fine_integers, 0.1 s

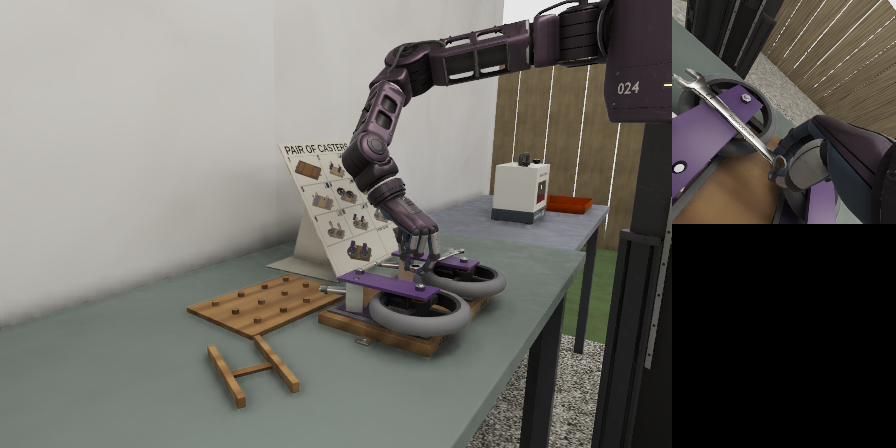R 404 -164 81, 0 0 -100, -47 88 0, 14, tips 13 25 105, 20 51 105, 5 51 105, -9 36 47, -18 35 42. Base. Camera 836 448 307, -41 -89 -21, -91 42 1
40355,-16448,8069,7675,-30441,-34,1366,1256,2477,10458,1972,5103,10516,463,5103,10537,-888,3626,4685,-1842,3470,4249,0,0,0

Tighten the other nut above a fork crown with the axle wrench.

40365,-16436,8066,7677,-30441,-35,1936,1258,2076,10457,1974,5505,10514,464,5507,10537,-906,3648,4674,-1809,3471,4247,-4,-8,-1
